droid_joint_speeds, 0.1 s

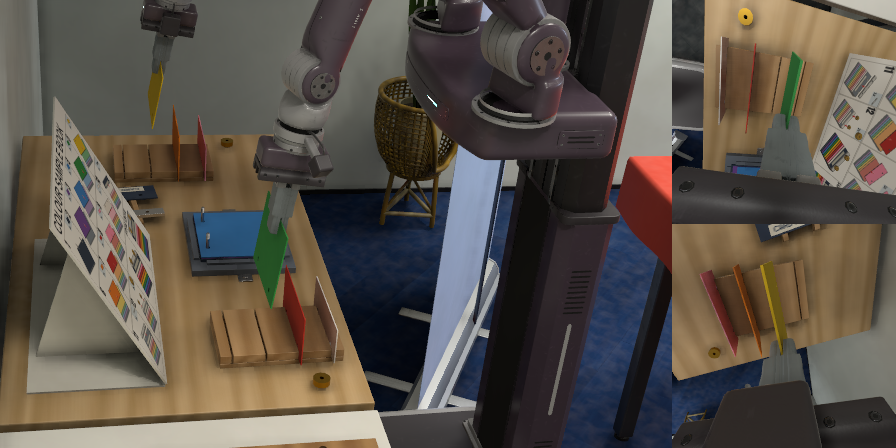R joints 13 36 33 64 0 36 -103, 565 -303 211, 17 -4 -98, 98 0 17, 1. L joints 16 34 9 115 1 13 -106, 441 297 211, 15 4 -99, 99 2 15, 1. Torso joints 822. Base. Camera 712 1667 996, -22 -84 -49, -97 21 9

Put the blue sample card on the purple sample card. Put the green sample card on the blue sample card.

[0.00, -0.07, 0.03, 0.06, 0.00, -0.04, 0.00, 1.00, 0.02, -0.04, 0.01, 0.04, 0.05, -0.03, -0.07, 0.99, 0.000, -0.149, 0.008, -0.02]
